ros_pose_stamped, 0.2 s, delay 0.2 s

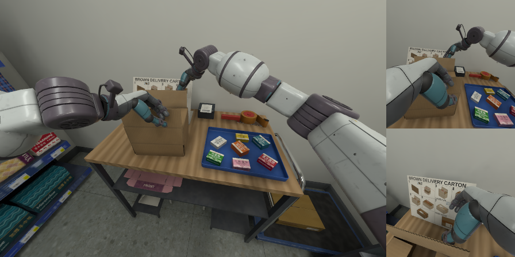R 937 40 251, -6 58 -81, 98 -10 -14, 74, tips 21 11 153, 30 105 154, 6 105 154. L 623 83 275, 16 -63 -76, -99 -6 -16, 27, tips 22 -34 153, 30 -82 155, 6 -82 154. Base. Camera 226 -5 534, 79 -4 -62, -6 -100 0
right_pose: {position: {x: 0.9374, y: 0.0404, z: 0.2509}, orientation: {x: -0.721, y: -0.622, z: -0.175, w: 0.250}}
right_gripper: {position: 0.0736}
right_thumb: {thumb_x: 0.0209, thumb_y: 0.0109, thumb_z: 0.1530}
right_index: {index_x: 0.0298, index_y: 0.1048, index_z: 0.1543}
right_middle: {middle_x: 0.0056, middle_y: 0.1051, middle_z: 0.1540}
left_pose: {position: {x: 0.6230, y: 0.0827, z: 0.2755}, orientation: {x: 0.664, y: -0.661, z: 0.299, w: 0.179}}
left_gripper: {position: 0.0273}
left_thumb: {thumb_x: 0.0215, thumb_y: -0.0341, thumb_z: 0.1534}
left_index: {index_x: 0.0298, index_y: -0.0818, index_z: 0.1547}
left_middle: {middle_x: 0.0057, middle_y: -0.0819, middle_z: 0.1541}
base: {forward: 0.0000, left: 0.0000, turn_left: 0.000}

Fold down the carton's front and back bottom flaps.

right_pose: {position: {x: 0.8971, y: 0.0456, z: 0.2593}, orientation: {x: -0.721, y: -0.622, z: -0.174, w: 0.250}}
right_gripper: {position: 0.0735}
right_thumb: {thumb_x: 0.0208, thumb_y: 0.0106, thumb_z: 0.1530}
right_index: {index_x: 0.0298, index_y: 0.1049, index_z: 0.1543}
right_middle: {middle_x: 0.0056, middle_y: 0.1052, middle_z: 0.1540}
left_pose: {position: {x: 0.6556, y: 0.0790, z: 0.2742}, orientation: {x: 0.665, y: -0.661, z: 0.298, w: 0.178}}
left_gripper: {position: 0.0277}
left_thumb: {thumb_x: 0.0217, thumb_y: -0.0344, thumb_z: 0.1536}
left_index: {index_x: 0.0298, index_y: -0.0817, index_z: 0.1549}
left_middle: {middle_x: 0.0057, middle_y: -0.0820, middle_z: 0.1550}
base: {forward: -0.0002, left: 0.0001, turn_left: 0.000}
